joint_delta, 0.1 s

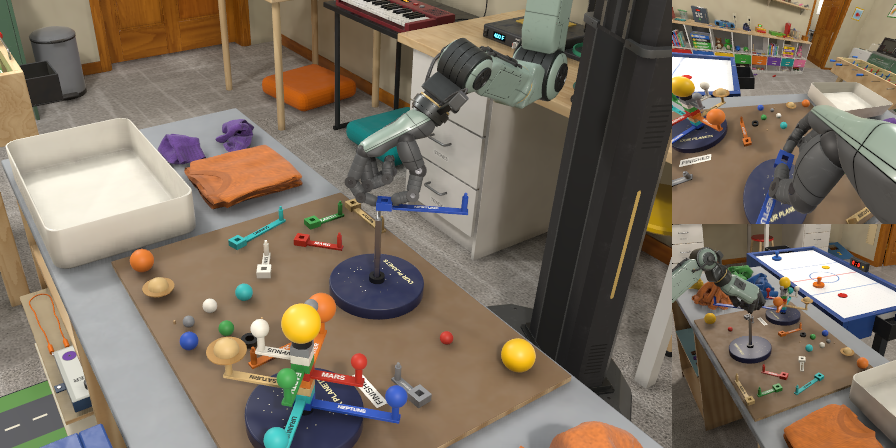R joints -44 -5 119 -21 -79 66, 459 301 954, 8 38 -92, 96 -28 -3, 10, tips 23 36 128, 23 75 131, 8 54 75, -14 52 67. Torso joints 751. Base. Camera 691 1274 1543, -13 -84 -53, -99 16 0

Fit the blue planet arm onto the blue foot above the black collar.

R501500494470486541490t500507497i502490495m500500500r500500500
